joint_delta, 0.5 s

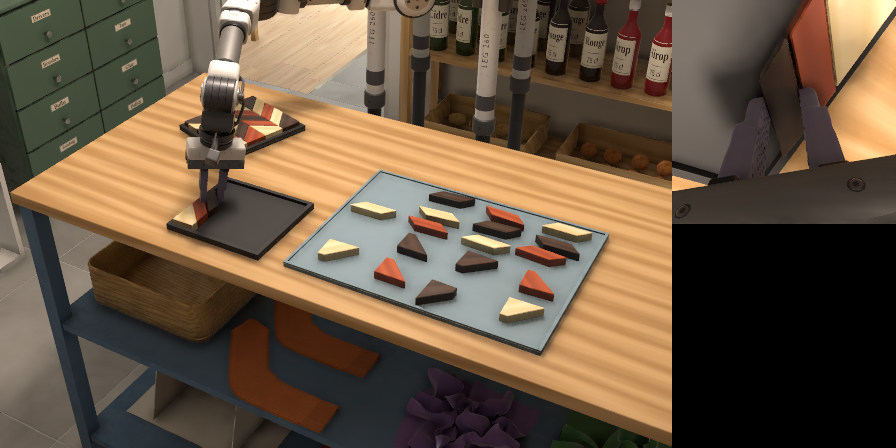R joints 47 97 -103 76 -89 76 -15, 867 -128 36, 12 -12 -99, 70 -69 17, 24. Torso joints 625. Base. Camera 2050 880 1009, -71 -43 -56, -51 86 -2

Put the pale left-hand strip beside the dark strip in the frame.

R501507505502505506500507 B500500500
